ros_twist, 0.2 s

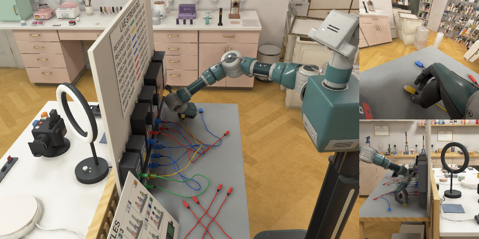R 537 -465 27, 17 -41 -90, -92 -40 1, 19, tips 17 17 124, 21 56 125, 5 46 117, -9 33 68, -20 34 60. Base. Camera 576 896 972, 0 -81 -58, -100 3 -3

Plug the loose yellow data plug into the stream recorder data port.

twist: {linear: {x: 0.011, y: -0.017, z: -0.025}, angular: {x: 0.02, y: 0.05, z: 0.04}}
gripper: {position: 0.019}
thumb: {thumb_x: 0.000, thumb_y: 0.000, thumb_z: 0.000}
index: {index_x: 0.000, index_y: 0.000, index_z: 0.000}
middle: {middle_x: 0.000, middle_y: 0.000, middle_z: 0.000}
ring: {ring_x: 0.000, ring_y: 0.000, ring_z: 0.000}
little: {little_x: 0.000, little_y: 0.000, little_z: 0.000}
cmd_vel: {linear: {x: 0.000, y: 0.000}, angular: {z: 0.00}}
